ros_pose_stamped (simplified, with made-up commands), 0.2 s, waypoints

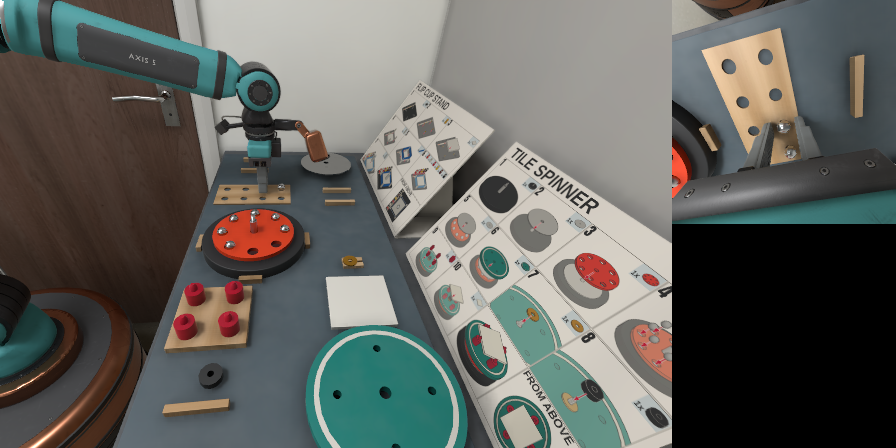R 710 -94 35, 0 0 -100, 35 94 0, 30. Base. Camera 526 -763 422, 42 69 -59, 88 -46 7
pose: {position: {x: 0.7096, y: -0.0943, z: 0.0355}, orientation: {x: -0.178, y: -0.984, z: 0.000, w: 0.001}}
gripper: {position: 0.0302}
base: {forward: 0.0000, left: 0.0000, turn_left: 0.000}

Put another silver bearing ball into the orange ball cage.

pose: {position: {x: 0.7097, y: -0.0952, z: 0.0352}, orientation: {x: -0.178, y: -0.984, z: 0.000, w: 0.001}}
gripper: {position: 0.0102}
base: {forward: 0.0000, left: 0.0002, turn_left: 0.000}
